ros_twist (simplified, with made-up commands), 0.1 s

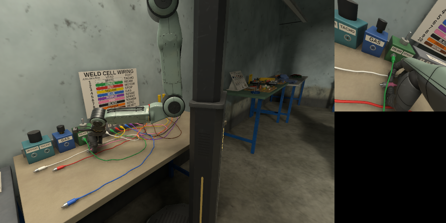R 478 98 -3, 9 10 -99, 76 -65 0, 0, tips 21 42 128, 31 67 130, 8 53 76, -13 51 68. Base. Camera -198 664 458, 36 -88 -30, -93 -37 -3

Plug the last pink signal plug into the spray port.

twist: {linear: {x: -0.044, y: -0.081, z: 0.017}, angular: {x: -0.13, y: 0.11, z: 0.01}}
gripper: {position: 0.000}
thumb: {thumb_x: 0.000, thumb_y: 0.000, thumb_z: 0.000}
index: {index_x: 0.000, index_y: 0.000, index_z: 0.000}
middle: {middle_x: 0.000, middle_y: 0.000, middle_z: 0.000}
ring: {ring_x: 0.000, ring_y: 0.000, ring_z: 0.000}
cmd_vel: {linear: {x: 0.000, y: 0.000}, angular: {z: 0.00}}
